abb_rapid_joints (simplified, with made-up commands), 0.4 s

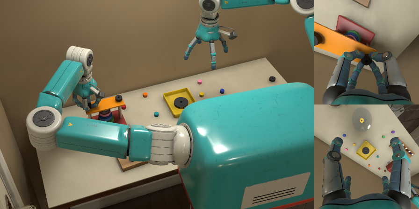R joints 143 25 -118 80 -27 71 146, 419 11 306, 0 0 -100, 0 100 0, 126, tips 0 -73 123, 72 0 123, 0 72 123, -72 0 123. L joints 54 89 -45 107 -83 92 -161, 411 442 169, 0 -1 -100, -97 24 0, 18, tips 0 16 122, 16 0 122, 0 -16 122, -16 0 122. Torso joints 409. Base. Camera -665 475 1230, 68 -18 -71, -26 -97 0
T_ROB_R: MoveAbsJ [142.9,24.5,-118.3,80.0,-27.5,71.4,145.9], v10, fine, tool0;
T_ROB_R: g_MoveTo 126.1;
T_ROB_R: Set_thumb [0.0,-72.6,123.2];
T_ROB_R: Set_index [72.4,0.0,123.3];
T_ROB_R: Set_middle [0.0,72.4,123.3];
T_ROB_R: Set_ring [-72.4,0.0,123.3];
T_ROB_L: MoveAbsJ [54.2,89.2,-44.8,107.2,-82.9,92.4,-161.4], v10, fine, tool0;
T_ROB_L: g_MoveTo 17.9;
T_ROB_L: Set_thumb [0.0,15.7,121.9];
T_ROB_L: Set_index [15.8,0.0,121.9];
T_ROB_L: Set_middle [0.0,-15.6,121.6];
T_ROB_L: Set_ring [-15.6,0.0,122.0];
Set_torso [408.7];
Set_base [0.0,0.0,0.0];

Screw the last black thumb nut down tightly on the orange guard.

T_ROB_L: MoveAbsJ [54.5,89.1,-44.7,106.9,-82.8,92.8,-162.5], v10, fine, tool0;
T_ROB_L: g_MoveTo 24.9;
T_ROB_L: Set_thumb [0.0,20.2,122.6];
T_ROB_L: Set_index [19.4,0.0,122.4];
T_ROB_L: Set_middle [0.0,-19.7,122.1];
T_ROB_L: Set_ring [-19.4,0.0,122.6];
